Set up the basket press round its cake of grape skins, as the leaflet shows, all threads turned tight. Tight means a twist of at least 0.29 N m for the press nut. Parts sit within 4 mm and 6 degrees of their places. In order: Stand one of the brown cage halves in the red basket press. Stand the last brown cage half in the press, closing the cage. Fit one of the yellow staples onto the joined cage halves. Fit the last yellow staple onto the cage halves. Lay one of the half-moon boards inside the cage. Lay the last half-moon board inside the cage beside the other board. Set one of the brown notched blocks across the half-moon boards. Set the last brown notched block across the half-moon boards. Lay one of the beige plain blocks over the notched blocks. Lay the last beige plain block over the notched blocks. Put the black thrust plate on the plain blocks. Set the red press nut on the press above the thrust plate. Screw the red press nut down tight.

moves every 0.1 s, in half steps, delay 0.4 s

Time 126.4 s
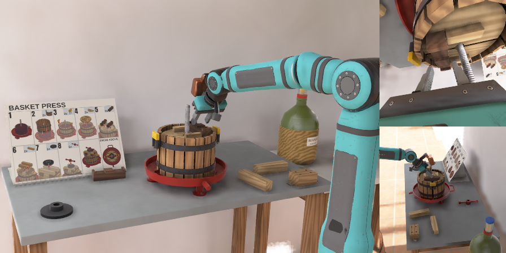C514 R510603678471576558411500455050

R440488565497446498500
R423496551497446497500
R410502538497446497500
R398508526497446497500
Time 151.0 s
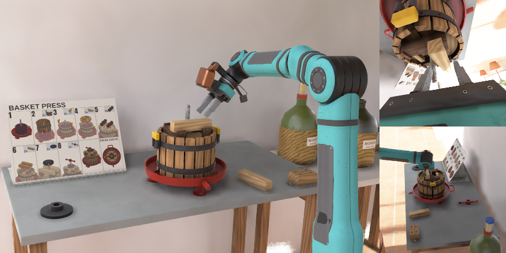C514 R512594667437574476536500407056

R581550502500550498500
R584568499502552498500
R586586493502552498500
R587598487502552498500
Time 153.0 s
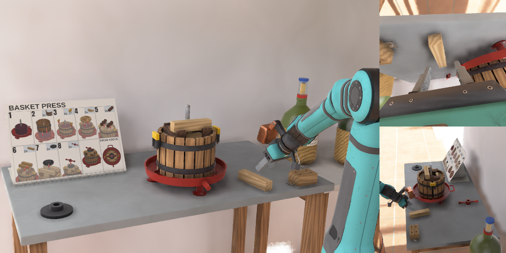C514 R570642660460575552421500439056

hold
R495512506
R489528515
R484546523
R481556526
R482554524
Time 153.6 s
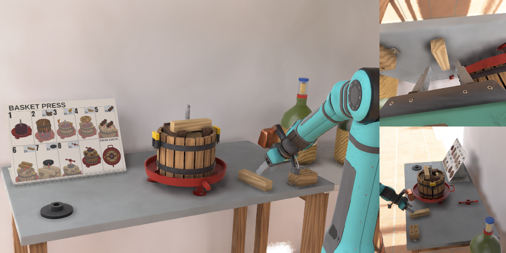C514 R571645660462575553419500442056

R485546521
R491530513
hold
hold
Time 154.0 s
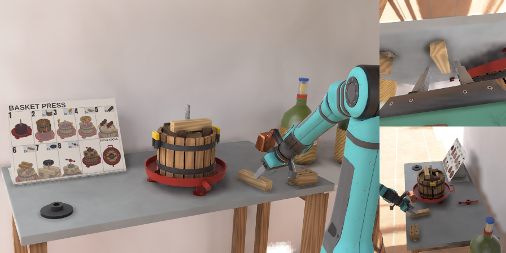C514 R569651664462575553419500441056

R498500499500500500460
R498498499500500500460
R498498499500500500460
R501498498500500500490
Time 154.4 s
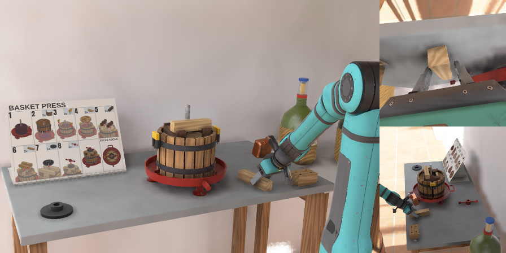C514 R567657666462575553419500441056

R501498498500500500490
R501498498500500500490
hold
hold
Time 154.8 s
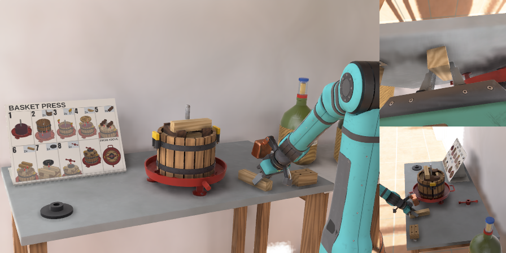C514 R567657666462576553419500441033

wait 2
R498476499
R498454503500498500500
R491426516500490500500
R483406530500480500500
R473392547500470500500
R466384560502462501500
R460382566502456501500
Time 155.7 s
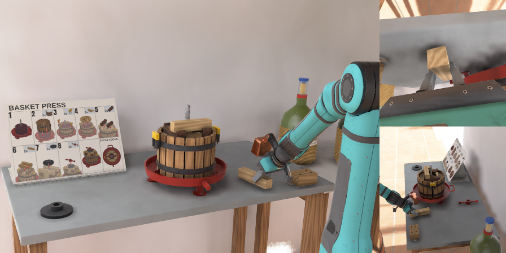C514 R567653666461576553419500441033

R457382569501454501500
R454384571501452501500
R450386572501452502500
R447388570501450502500
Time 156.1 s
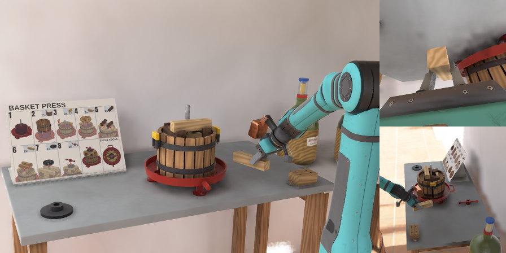C514 R563638674454576546429500429033

R443390567501450502500
R435394560501450502500
R427400553500452500500
R415412540500452500500
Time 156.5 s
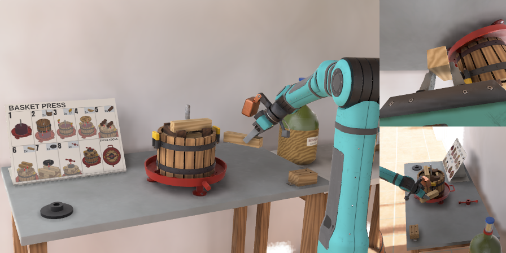C514 R555620685444576533450500414033

R402426523501452502500
R388444497500452502500
R378460475498452502500
R375472458500452502500
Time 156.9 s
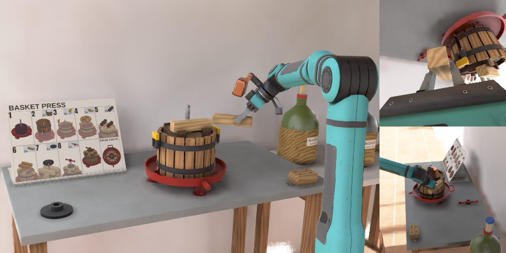C514 R545604695437576517474500403033

R376482448500452502500
R384486442500450502500
R389492441500452502500
R402500445498454500500
